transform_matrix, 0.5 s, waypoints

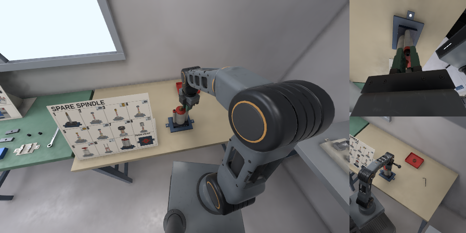R 424 142 157, 0 -1 -100, -77 -64 1, 15. Base. Head 5 54. Camera 13 173 633, 58 5 -81, 9 -100 0
matrix: 0.641 -0.768 -0.004 0.424 -0.768 -0.641 -0.006 0.142 0.002 0.007 -1.000 0.157; gripper: 0.015
base: 0.000 0.000 0.000
head: 0.090 0.946

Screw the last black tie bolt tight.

matrix: 0.992 0.128 -0.007 0.424 0.128 -0.992 -0.002 0.142 -0.007 0.001 -1.000 0.158; gripper: 0.002
